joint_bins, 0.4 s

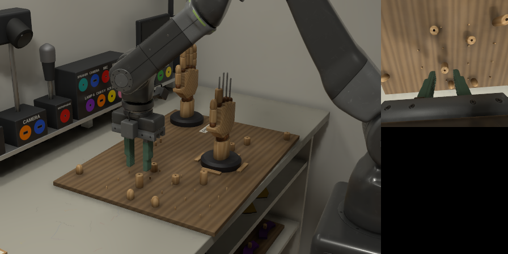R joints -12 47 84 0 49 -75, 583 40 74, 0 -1 -100, -100 6 0, 34. Torso joints 480. Base. Camera 55 940 585, 38 -85 -38, -91 -42 3

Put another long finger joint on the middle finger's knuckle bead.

128 129 128 128 127 128 79 128 128 128 128
